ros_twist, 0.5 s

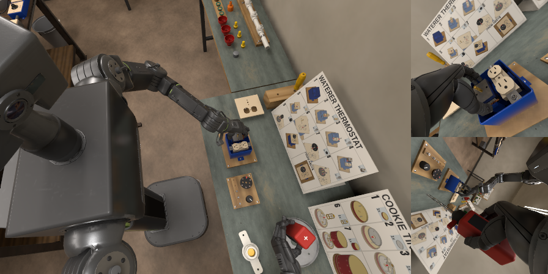R 494 -229 291, 79 56 -26, -58 82 0, 36, tips 19 10 104, 17 59 106, 2 57 106, -10 55 102, -24 83 88. L 455 167 86, 6 -2 -100, -100 -2 -6, 54, tips 12 -6 104, 20 -73 105, 5 -72 105, -8 -34 52, -18 -33 47. Base. Camera 286 -184 953, 3 40 -92, 98 -20 -6

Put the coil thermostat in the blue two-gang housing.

right_twist: {linear: {x: 0.000, y: 0.000, z: 0.000}, angular: {x: 0.00, y: 0.00, z: 0.00}}
right_gripper: {position: 0.021}
right_thumb: {thumb_x: 0.000, thumb_y: 0.000, thumb_z: 0.000}
right_index: {index_x: 0.000, index_y: 0.000, index_z: 0.000}
right_middle: {middle_x: 0.000, middle_y: 0.000, middle_z: 0.000}
right_ring: {ring_x: 0.000, ring_y: 0.000, ring_z: 0.000}
right_little: {little_x: 0.000, little_y: 0.000, little_z: 0.000}
left_twist: {linear: {x: 0.000, y: -0.001, z: 0.075}, angular: {x: 0.00, y: 0.00, z: 0.00}}
left_gripper: {position: 0.053}
left_thumb: {thumb_x: 0.000, thumb_y: 0.000, thumb_z: 0.000}
left_index: {index_x: 0.000, index_y: 0.000, index_z: 0.000}
left_middle: {middle_x: 0.000, middle_y: 0.000, middle_z: 0.000}
left_ring: {ring_x: 0.000, ring_y: 0.001, ring_z: 0.005}
left_little: {little_x: 0.002, little_y: 0.001, little_z: 0.002}
cmd_vel: {linear: {x: 0.000, y: 0.000}, angular: {z: 0.000}}
